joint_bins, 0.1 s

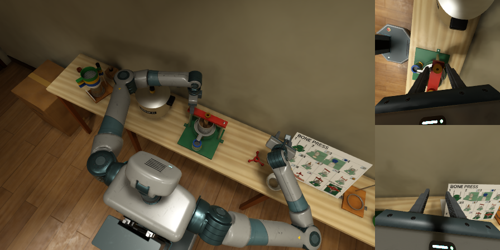R joints 38 63 -28 130 34 -83 -124, 645 -422 347, 81 -14 -57, -17 -99 0, 53. L joints 87 26 -85 94 88 -93 -1, 634 100 258, 0 -1 -100, 93 37 0, 54. Torso joints 782. Base. Camera -35 -141 1411, 43 16 -89, 44 -90 5

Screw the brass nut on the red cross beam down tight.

128 128 128 128 128 128 128 106 128 127 127 128 127 127 129 28 128 128 128 128
